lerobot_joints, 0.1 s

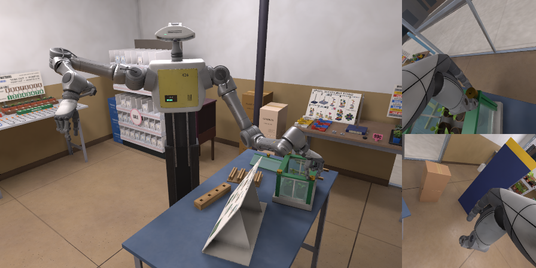R joints 51 109 -60 136 60 -54 72, 522 -454 440, 0 0 -100, 98 -21 0, 21, tips 14 24 134, 17 77 136, 7 47 80, -11 43 71. L joints 21 24 13 83 -19 -101 74, 554 607 182, -1 1 -100, 4 -100 -1, 11, tips 15 -30 135, 16 -69 136, 7 -47 79, -11 -44 71. Torso joints 897. Base. Camera 1614 0 851, -93 7 -37, 9 100 -2
{"right_j1.pos": 50.9, "right_j2.pos": 109.0, "right_j3.pos": -59.6, "right_j4.pos": 136.0, "right_j5.pos": 59.8, "right_j6.pos": -53.7, "right_j7.pos": 72.1, "right_grip.pos": 21, "right_thumb_x.pos": 14.3, "right_thumb_y.pos": 24.4, "right_thumb_z.pos": 134.1, "right_index_x.pos": 16.8, "right_index_y.pos": 77.0, "right_index_z.pos": 135.5, "right_middle_x.pos": 6.9, "right_middle_y.pos": 46.8, "right_middle_z.pos": 80.3, "right_ring_x.pos": -10.7, "right_ring_y.pos": 43.4, "right_ring_z.pos": 71.4, "left_j1.pos": 20.9, "left_j2.pos": 24.0, "left_j3.pos": 12.6, "left_j4.pos": 83.0, "left_j5.pos": -18.5, "left_j6.pos": -101.0, "left_j7.pos": 73.7, "left_grip.pos": 11, "left_thumb_x.pos": 15.2, "left_thumb_y.pos": -30.4, "left_thumb_z.pos": 134.7, "left_index_x.pos": 16.5, "left_index_y.pos": -69.2, "left_index_z.pos": 135.8, "left_middle_x.pos": 7.2, "left_middle_y.pos": -47.0, "left_middle_z.pos": 79.5, "left_ring_x.pos": -11.1, "left_ring_y.pos": -43.6, "left_ring_z.pos": 70.9, "t1.pos": 897.2, "forward.pos": 0.0, "left.pos": 0.0, "turn_left.pos": 0.0}

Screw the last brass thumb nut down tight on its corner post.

{"right_j1.pos": 50.9, "right_j2.pos": 109.1, "right_j3.pos": -59.6, "right_j4.pos": 136.0, "right_j5.pos": 59.8, "right_j6.pos": -53.7, "right_j7.pos": 72.1, "right_grip.pos": 20, "right_thumb_x.pos": 13.9, "right_thumb_y.pos": 24.1, "right_thumb_z.pos": 134.1, "right_index_x.pos": 16.4, "right_index_y.pos": 77.3, "right_index_z.pos": 135.5, "right_middle_x.pos": 6.7, "right_middle_y.pos": 46.9, "right_middle_z.pos": 80.1, "right_ring_x.pos": -10.7, "right_ring_y.pos": 43.4, "right_ring_z.pos": 71.4, "left_j1.pos": 19.9, "left_j2.pos": 24.3, "left_j3.pos": 12.3, "left_j4.pos": 84.6, "left_j5.pos": -17.5, "left_j6.pos": -100.0, "left_j7.pos": 71.4, "left_grip.pos": 0, "left_thumb_x.pos": 15.2, "left_thumb_y.pos": -31.4, "left_thumb_z.pos": 134.7, "left_index_x.pos": 16.5, "left_index_y.pos": -67.2, "left_index_z.pos": 135.8, "left_middle_x.pos": 7.1, "left_middle_y.pos": -47.1, "left_middle_z.pos": 79.6, "left_ring_x.pos": -11.1, "left_ring_y.pos": -43.6, "left_ring_z.pos": 71.0, "t1.pos": 897.2, "forward.pos": 0.1, "left.pos": 0.0, "turn_left.pos": 0.0}
